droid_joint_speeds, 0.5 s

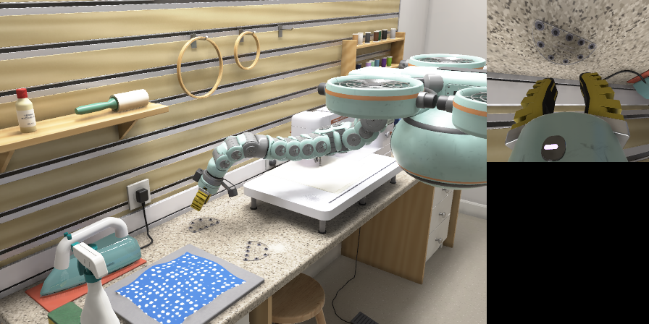R joints -22 26 -19 6 -23 -27 32, 651 405 84, 42 19 -89, -43 91 0, 37. Torso joints 480. Camera -384 1354 724, 62 -71 -34, -75 -66 -2

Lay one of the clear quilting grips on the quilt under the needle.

[0.02, 0.01, -0.01, 0.00, 0.01, 0.00, 0.01, 0.60, -0.016]
